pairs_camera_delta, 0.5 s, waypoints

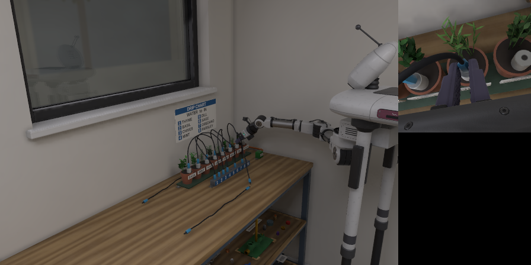R 255 55 2169, -54 55 64, 62 -24 74, 13. Base. Camera 1660, -3 -96 -28

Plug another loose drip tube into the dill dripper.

position x=-1 y=+27 z=+9 rotation rx=-1.1 ry=+0.3 rz=-1.0 grip=-13 | base forward=+0 left=+0 turn_left=+0.0
